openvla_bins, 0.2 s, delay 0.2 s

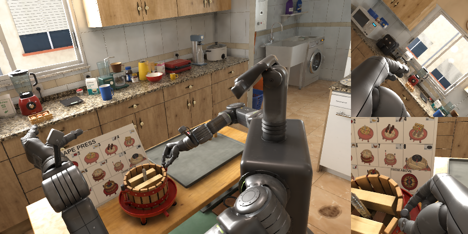R -46 210 1103, -47 88 -6, -60 -27 76, 4, tips 16 33 124, 16 59 125, 7 45 62, -10 43 55, -22 42 51. L -316 38 647, 1 -43 90, 100 6 2, 96, tips 15 12 123, 21 -106 124, 4 -106 125, -13 -107 122, -28 -104 102. Base. Camera 1622, -10 -91 -41

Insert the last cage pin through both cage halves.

128 128 128 128 128 128 0 128 128 128 128 128 128 128 128 128 128 128 128 128 128 128 128 128 128 128 128 128 255 128 128 128 128 128 128 128 128 128 128 128 128 128 128 128 128 128 128
